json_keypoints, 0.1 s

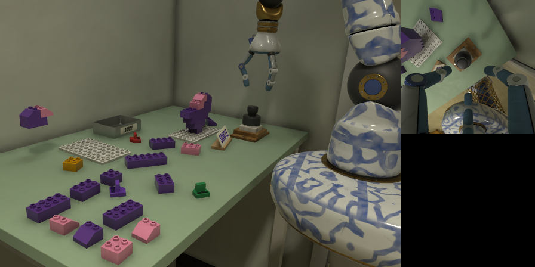R 354 -292 166, 0 0 -100, -98 -20 0, 70, tips 0 -43 147, 37 22 147, -37 22 147. Base. Camera 113 745 323, 37 -88 -30, -92 -40 5
{"arm": {"points": [353.8, -291.9, 286.3, 397.8, -282.9, 166.3, 309.9, -301.1, 166.3], "thumb": [0.0, -43.4, 146.7], "index": [36.7, 21.6, 146.8], "middle": [-36.9, 21.5, 146.9]}, "base": [0.0, 0.0, 0.000]}

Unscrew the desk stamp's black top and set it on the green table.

{"arm": {"points": [368.1, -292.4, 267.8, 411.1, -305.9, 147.8, 325.1, -279.1, 147.8], "index": [36.7, 21.9, 146.9], "middle": [-37.1, 21.8, 147.0]}, "base": [-0.1, 0.0, 0.000]}
